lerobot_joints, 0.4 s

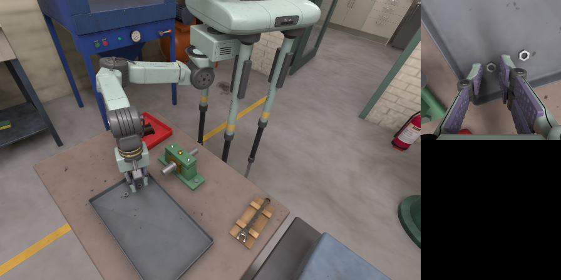R joints 5 101 -83 91 -79 97 4, 631 359 24, 0 0 -100, 99 -12 0, 25. Torso joints 612. Base. Camera 687 808 620, -42 -60 -69, -86 50 8
{"j1.pos": 5.2, "j2.pos": 100.6, "j3.pos": -82.9, "j4.pos": 91.4, "j5.pos": -79.2, "j6.pos": 96.6, "j7.pos": 4.2, "grip.pos": 21, "t1.pos": 612.4, "forward.pos": 0.0, "left.pos": 0.0, "turn_left.pos": 0.0}

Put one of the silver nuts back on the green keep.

{"j1.pos": 5.2, "j2.pos": 100.5, "j3.pos": -82.9, "j4.pos": 91.4, "j5.pos": -79.2, "j6.pos": 96.5, "j7.pos": 4.2, "grip.pos": 6, "t1.pos": 612.4, "forward.pos": -0.1, "left.pos": -0.1, "turn_left.pos": 0.0}
